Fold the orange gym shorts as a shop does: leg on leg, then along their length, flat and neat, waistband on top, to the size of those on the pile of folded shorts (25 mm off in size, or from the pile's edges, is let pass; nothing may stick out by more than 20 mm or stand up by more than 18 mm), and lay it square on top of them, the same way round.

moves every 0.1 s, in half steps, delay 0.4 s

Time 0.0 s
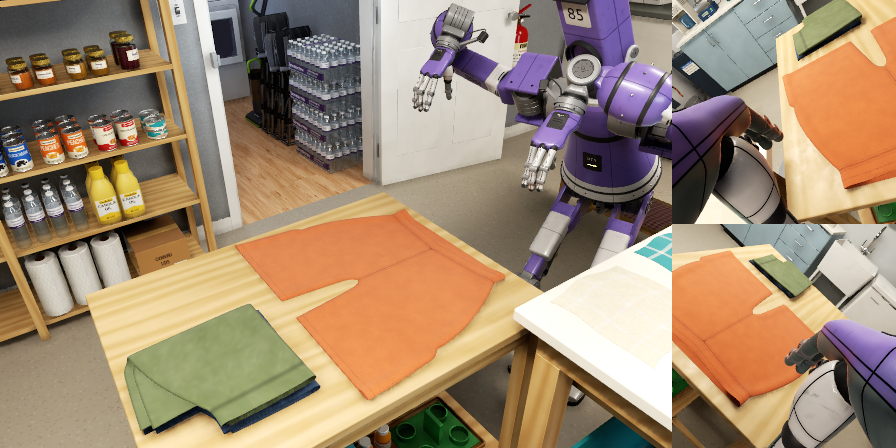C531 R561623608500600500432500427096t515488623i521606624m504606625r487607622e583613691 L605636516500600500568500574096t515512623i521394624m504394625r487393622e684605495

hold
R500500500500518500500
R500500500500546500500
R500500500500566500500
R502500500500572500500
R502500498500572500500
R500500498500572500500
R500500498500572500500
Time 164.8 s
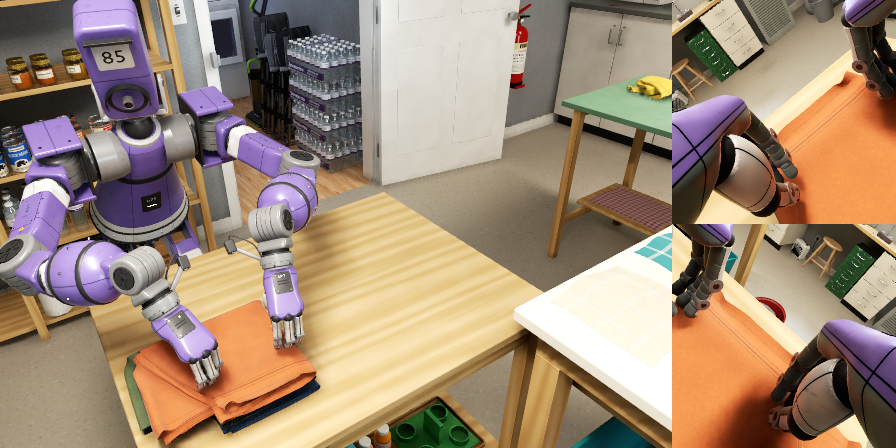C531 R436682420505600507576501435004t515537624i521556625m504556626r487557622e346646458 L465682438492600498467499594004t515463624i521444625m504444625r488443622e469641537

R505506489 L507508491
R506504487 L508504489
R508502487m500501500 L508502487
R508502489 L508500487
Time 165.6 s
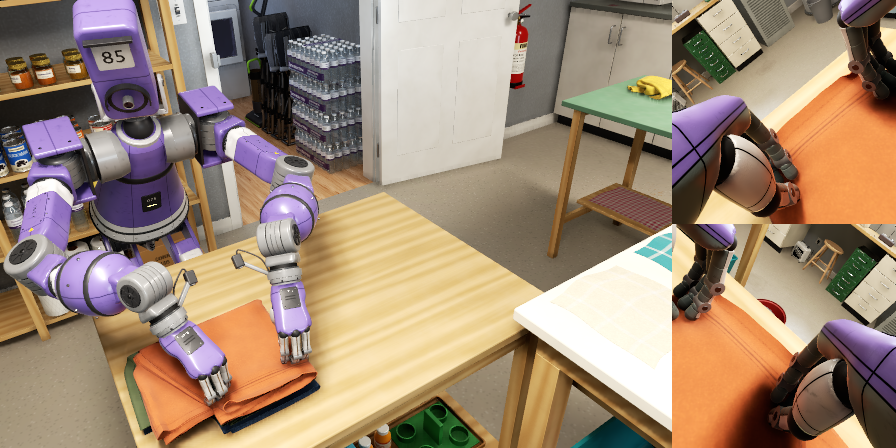C531 R439686416505600506576500435004t515537624i521556625m504555625r487557622e350646459 L468686434492600497467500594004t515463624i521444625m504444625r488443622e465642533

R501492496 L501490496m500499501e499488496
R502482498 L502484498e502484498
R502476498 L503476495
R505472493m500499500 L505472493
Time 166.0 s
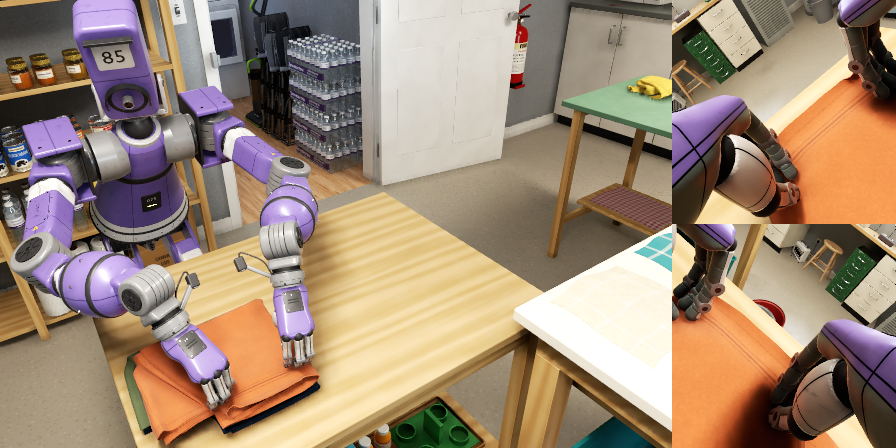C531 R441686414505600506576500435004t515537624i521556625m504555625r487557622e353646459 L469686432492600497466500594004t515463624i521444625m504444625r488443622e464641531

R508472489t499500500 L506472489
R510476484 L510476486
R512484482 L512482482
R510490486 L508490485
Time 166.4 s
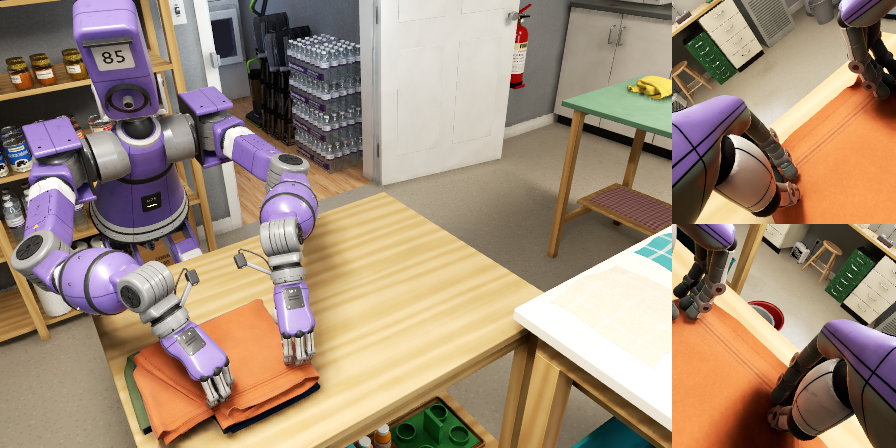C531 R441682413505600506576500435005t516537624i521556625m504558625r487557622e354643459 L470682431492600497466500594005t515463624i521444625m504443626r488443622e463638530

hold
hold
hold
R503506493 L503508495
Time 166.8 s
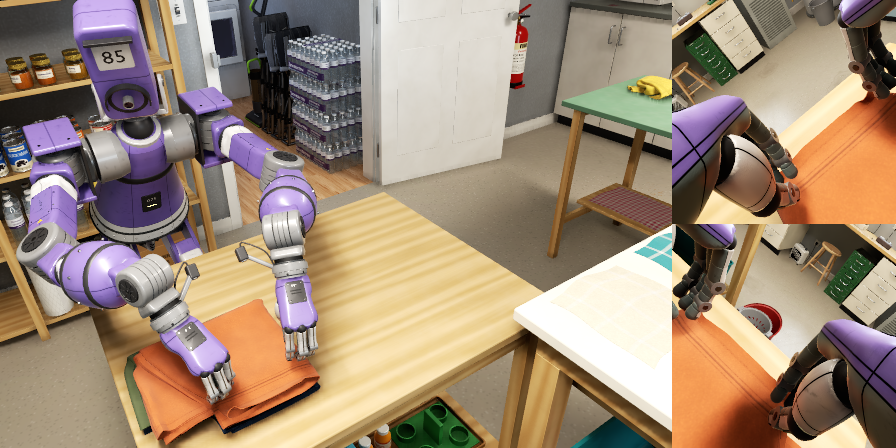C531 R443678410505600506576500435004t515537624i521556625m504556625r487557622e359640460 L472678428492600497466500594005t515463624i521444625m504443626r488443622e459635526

R508512489 L505514493
R510518488 L505518491
R509520491 L507520491
R506522489 L505522491
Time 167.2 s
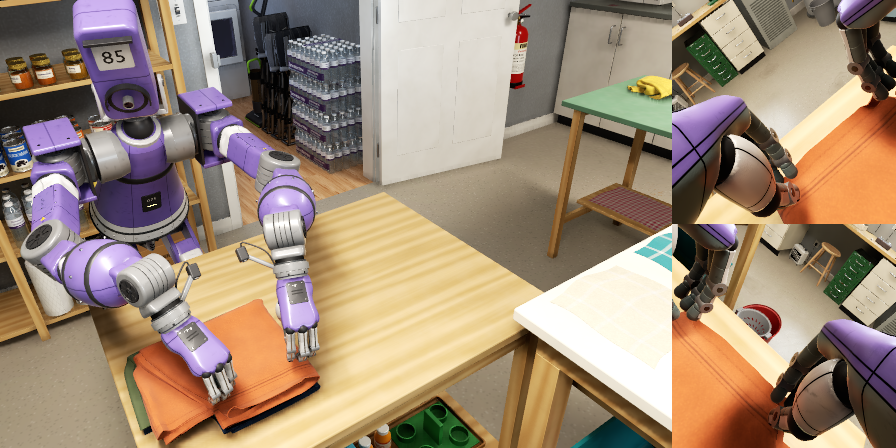C531 R444678409505600506576500435004t515537624i521556625m504556625r487557622e360640461 L472678428492600497466500594005t515463624i521444625m504443626r488443622e459635526

R506522489 L503522493
R506520489 L505520493
R507520491 L505520493
R507518491 L503518495
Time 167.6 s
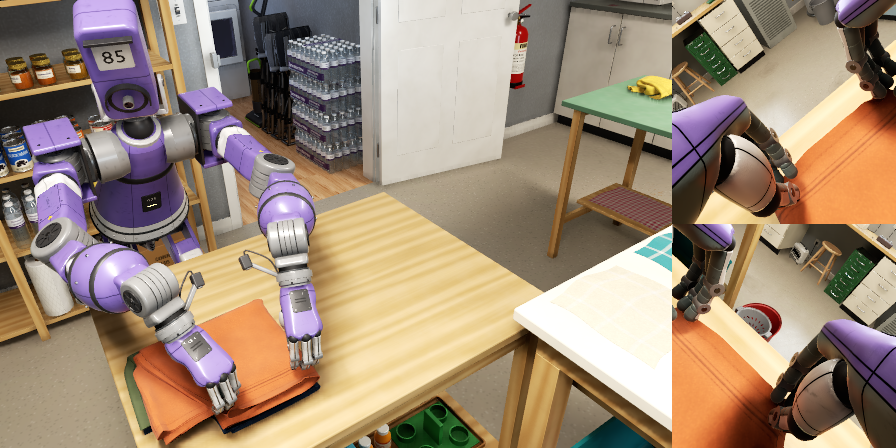C531 R445682407505600506576500435004t515537624i521556625m504556625r487557622e364640463 L473682426492600497467500594005t515463624i521444625m504443626r488443622e455636523

R505518493 L502516498
R503514495 L502512498
R501514496 L500510498
R502512498t501501500 L500510500
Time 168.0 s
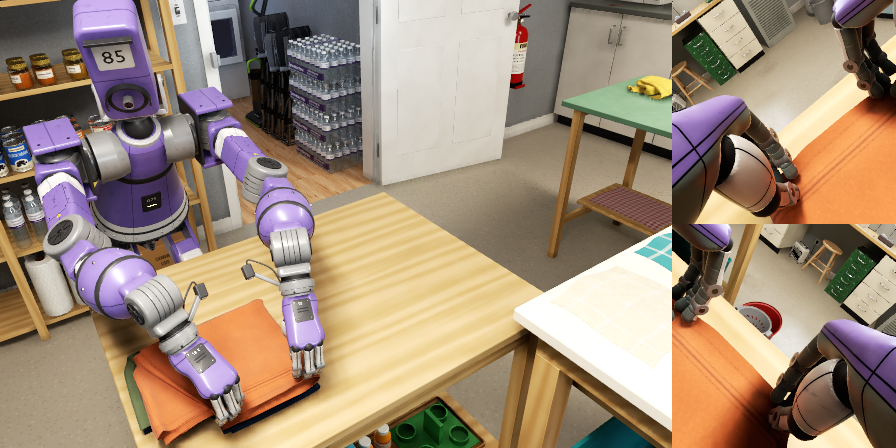C531 R447686405505600507576500435004t515537624i521556625m504556625r487557622e369639465 L474686425492600497467500594005t515463624i521444625m504443626r488443622e451637521

R502514498
hold
R500512498502500500500t500502500 Lm500501499
hold
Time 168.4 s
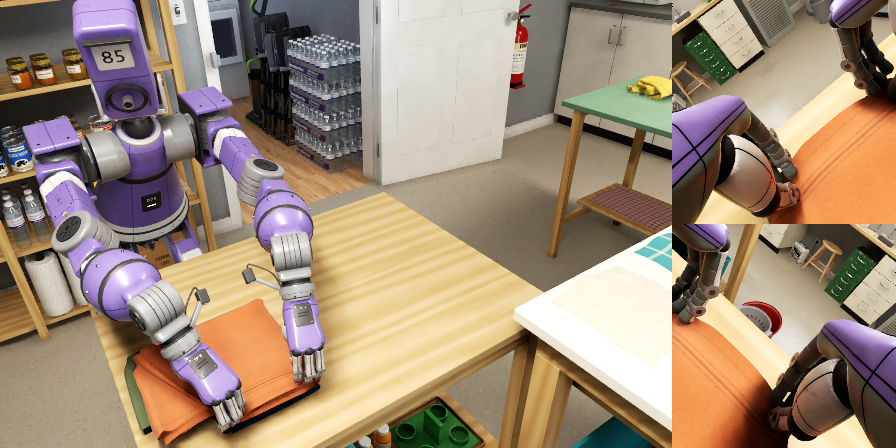C531 R447687404506600506576500435005t515536624i521556625m504556625r487557622e372638467 L474687425492600497467500594005t515463624i521444625m504443626r488443622e450637520

Rt500503500 Lt500499501
Lr500502500
Lt501495499i500503499m500501500r500506500
Rt500503499 Lt501492497i500505499m500503500r500507500
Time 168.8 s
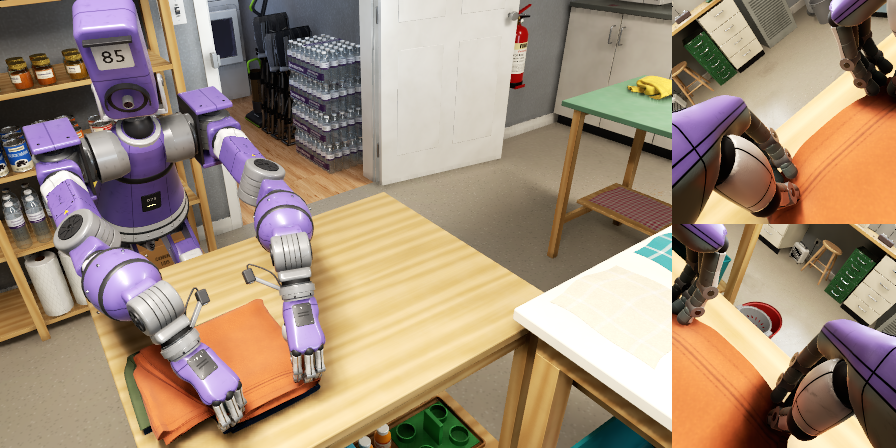C531 R447687404506600507576500435005t515536625i521556625m504556625r487557622e372638467 L474687425492600497466500594004t515463624i521444625m504444625r488443622e450637520

R500502500m499501500 L502500498t501494498i500504499
R500490500t500503499 L500490498t500497499i500501500m500501500
R500480500 L500480498t500499500
R500472502m501500500 L498472502t500501500r500501500
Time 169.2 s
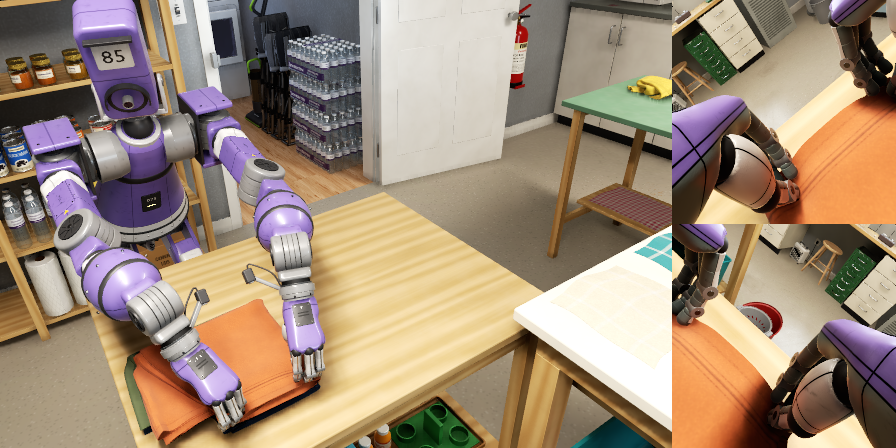C531 R447687404506600507576500435005t515537625i521556625m504556625r487557622e372638467 L474687425492600497466500594000t515460624i521446625m504445625r488448622e450637520

R495466507t500499500 L497466507
R491464509 L495464511t500504501i500498501m500498501r500494500
R482470515498502500500e446506473 L488468518500498500500r500494500
R475480520498506500500t500499500e437510471 L481478525500496500500m500498500r500494500
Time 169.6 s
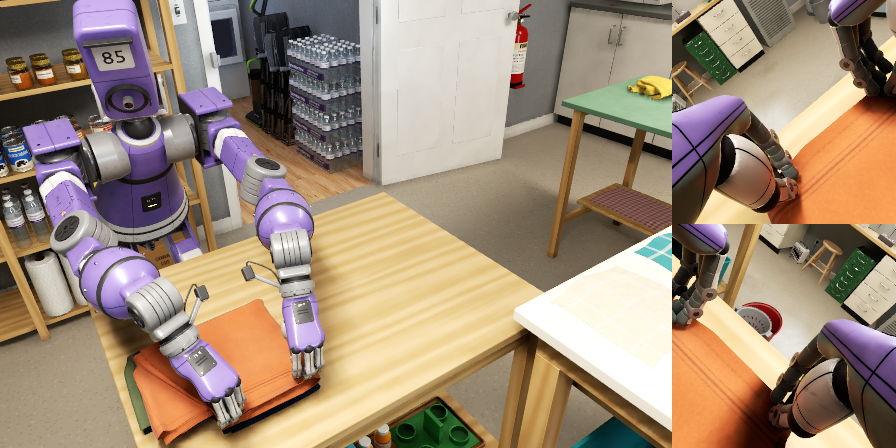C531 R447684404506600507576500435003t515539624i521556625m504557625r487557622e370637466 L474684425492600497466500594000t515459624i521446625m504446625r488450622e452636521

R478492517e455508480 L487492520500496500500i500499500
hold
hold
hold
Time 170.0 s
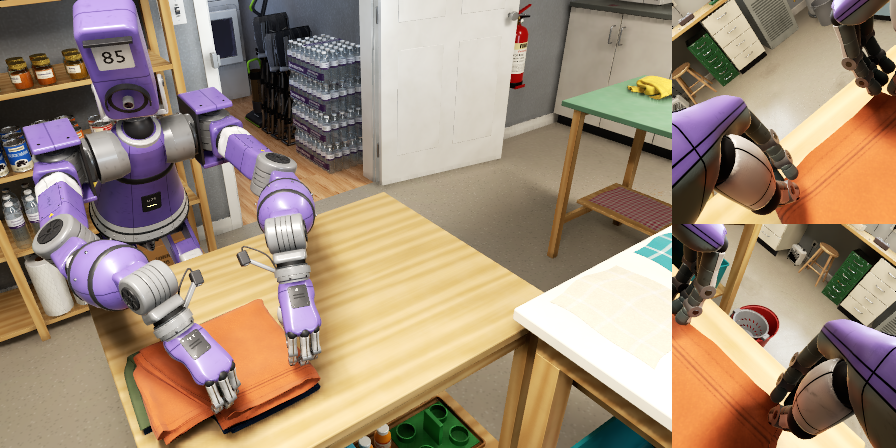C531 R444677407506600505575499434004t515538624i521556625m504557625r487557622e361638461 L472678428493600497465500594003t515462624i521444626m504444626r488445622e459636527

L498500500
hold
hold
R500498500
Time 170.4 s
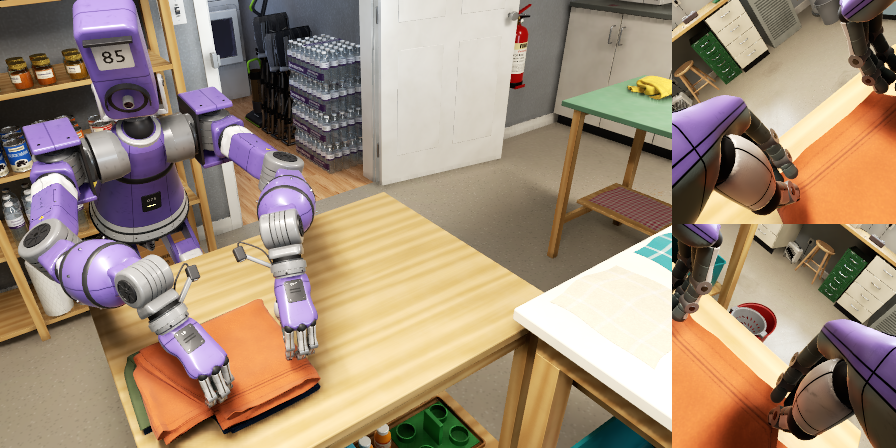C531 R443677408506600506574500433004t515537624i521556625m504557625r487557622e358639460 L471677429492600497464500593004t515463624i521444626m504444625r488443622e461636528

hold
hold
hold
R480492515498504500500t500497500i500503500m500503500r500504500 L487490520500496498500t500503500i500497500m500497500r500497500e526496525
R458482532498508500500t500491500i500509500m500509500r500509500 L471482540497492496500t500508500i500492500m500492500r500492500e546498542
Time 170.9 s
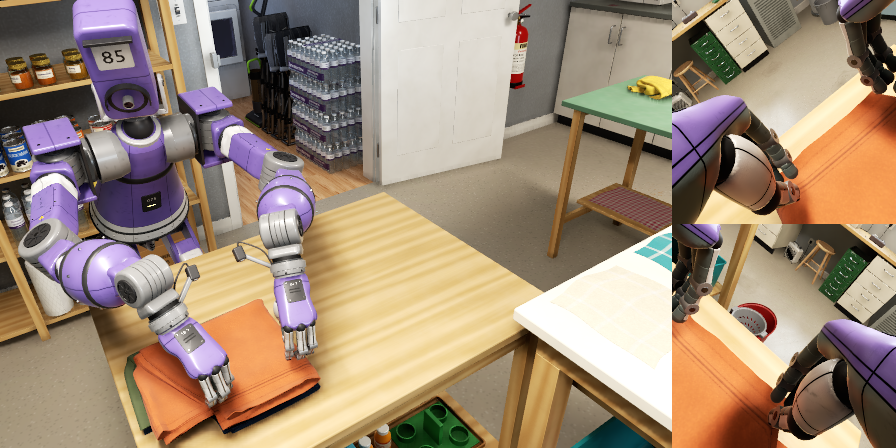C531 R443677408506600506574499433004t515537624i521556625m504557625r487557622e358639460 L471677429492600497464500593004t515463624i521444626m504444625r488443622e461636528

R440476543496512499500t500486500i500513500m500513500r500513500 L460476556497488496500t500513500i500487500m500487500r500487500e552496553
R434476548496512499500t500489500 L454476561500488498500t500511500i500489500m500489500r500489500
R430480550496514501500 L455474565500486498500
R432478550498514500500 L455476563499486496500
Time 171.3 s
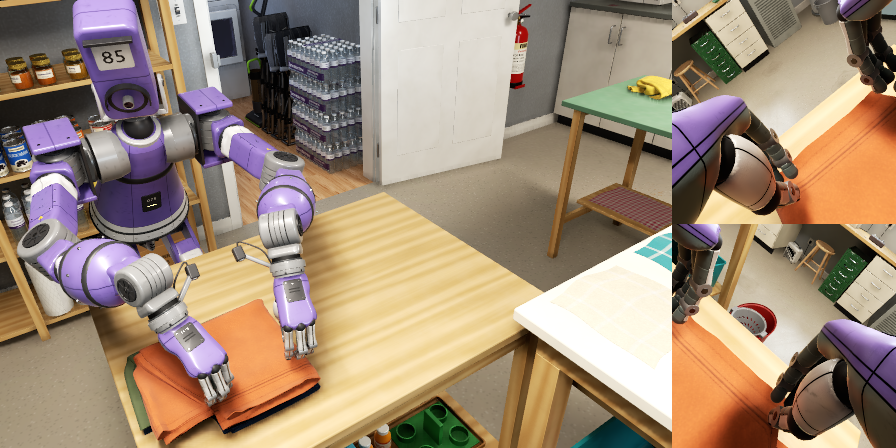C531 R440676410506600505573499432008t515536624i521558625m504558625r487559622e352640458 L470676431493600496463501593007t515464624i521442625m504442625r488442622e466636532

R430480550498514500500 L453478565499486496500
R432480548498512500500e435494499 L454480561500488498500
R440484545498512502500e439488501 L458482557500488498500
R445488542498510502500e452492503 L461486552500490498500
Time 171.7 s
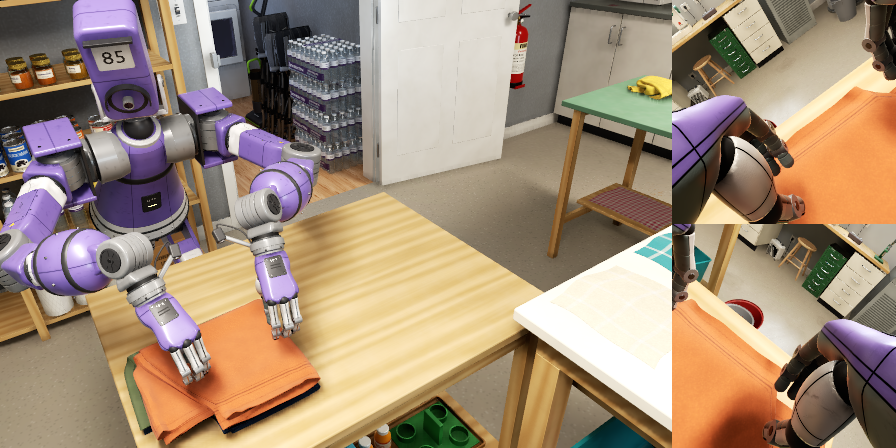C531 R427671419507600500567496426031t515524624i521570625m504570625r487570622e334642455 L461671444496600494454504589031t515476624i521430625m504430625r488429622e473635542

R454490533498508502500e460496504 L468490545500492498500
R463492525498508500500 L477492534500492498500
R478496515 L487496520
hold
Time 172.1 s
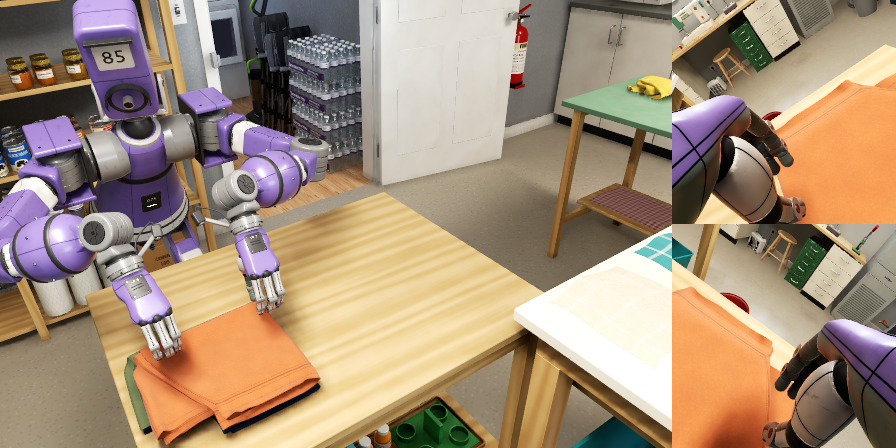C531 R415667429507600497560493420032t515523624i521570625m504570625r487570622e322641456 L452667456500600492447506584032t515476624i521430625m504429625r488429622e476634546

hold
hold
R495506507498500500500t500503500i500498500m500498500r500498500 L495506505498500498500t500498500i500503500m500502500r500503500
R490514514495500497500t500504500m500499500 L490512514495500497500t500496499m500501500
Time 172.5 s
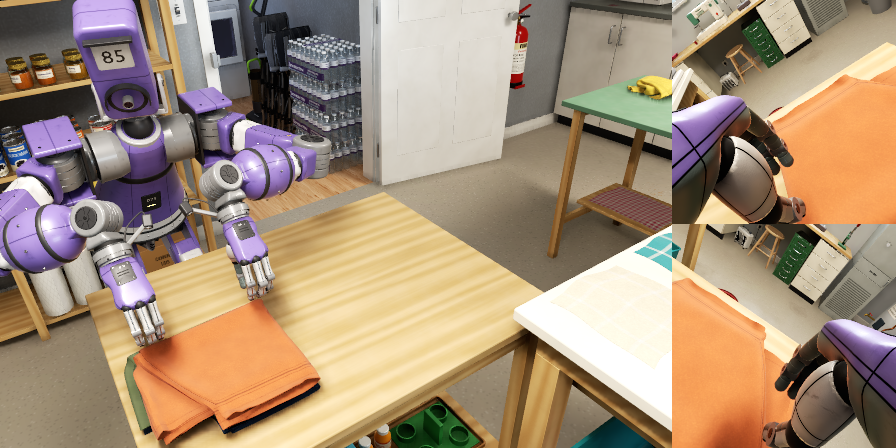C531 R408666434508600495556492418032t515523624i521570625m504570625r487570622e317641456 L448666462501600492443508582032t515476624i521430625m504429625r488429622e477634547

R485524520493500495500t500502500m500498500 L487522520493500495500t500491498i500505499m500502499r500502500e508508515
R485528524491500493500t500503500i500498500 L485528522491500493500t500499500i500501500m500499500
R483534525491500493500t500499500i500499500 L483534523491500493500t500497500i500502500m500501500
R483538525491500493500t500499500 L483538525491500493500t500504501i500498500m500501501
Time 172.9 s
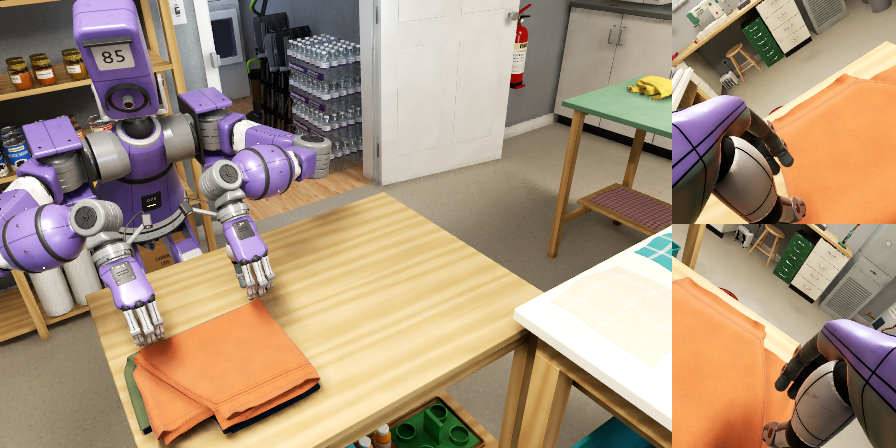C531 R408666434507600495556492418030t515525624i521569625m504569625r487569622e316641457 L447667463502600491443508582030t515476624i521431626m504430625r488431622e477635548

R485542522491500495500 L485542522493500495500
R489540520493498495500 L488540518493500495500
R490536516495500497500 L492536513495500497500
R492530511495500497500 L494532511495500497500
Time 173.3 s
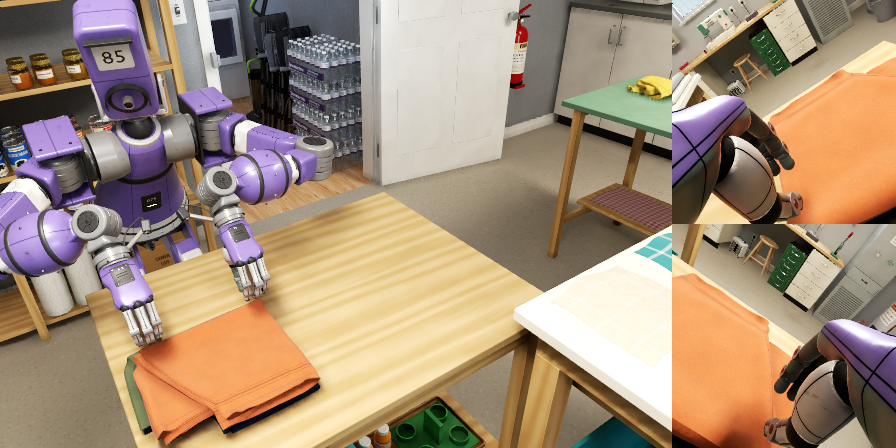C531 R405672439512599489556484418026t515527624i521567625m504568625r487569622e310645459 L444673467506599485444516581024t515471624i521434625m504431625r488432622e479639551

R497528507 L497528507
R500528502 L500528502
R502522500 L502522498e500504502
R500518500 L500520498
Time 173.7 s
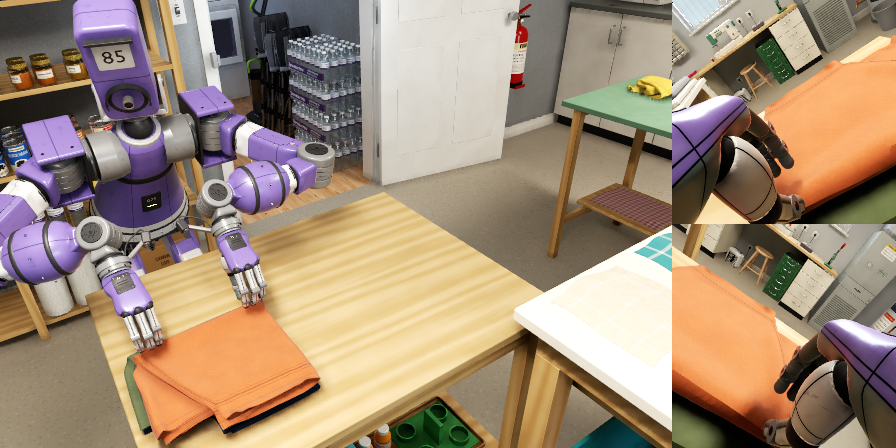C531 R402680442515598484555478419027t515526624i521567625m504568625r487569622e306649461 L442680470509598480444521580027t515474624i521432625m504432625r488432622e479644553

R500514500 L500512500
R500510500 L498510500
R500506498e500494498 L500506500
R500504498i500501500 L500506500
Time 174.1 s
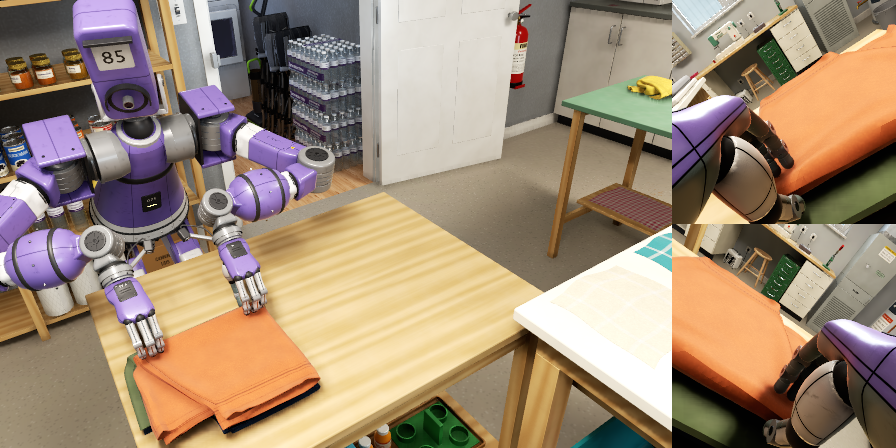C531 R402685443516597483555477420027t515526624i521567625m504568625r487569622e305651462 L442685471510597479445523580027t515474624i521432625m504432625r488432622e479645554

hold
Rm499500500
Li500501501
hold
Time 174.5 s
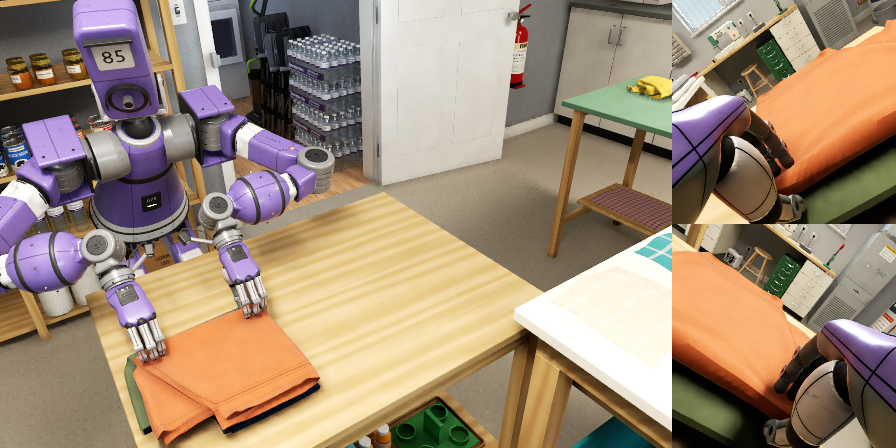C531 R402687443516597483555477420027t515526624i521567625m504568625r487569622e305651462 L442687471510597479445523580027t515474624i521432625m504432625r488432622e478646554

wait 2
R500502500m500500501
R500504500
Li499500499
R500502498m501500500
